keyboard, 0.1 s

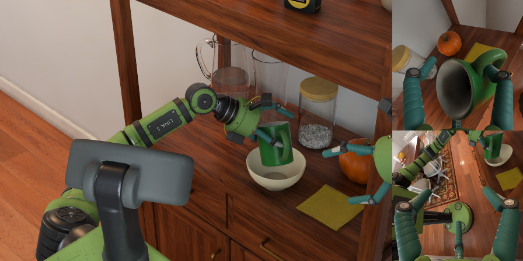R 237 747 931, -67 57 48, 58 0 81, 102. L 172 912 1272, 85 53 5, 9 -5 -99, 90. Camera 1080, -2 57 82, 100 4 0

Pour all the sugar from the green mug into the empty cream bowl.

L> d8 f6 s11 k3 x10
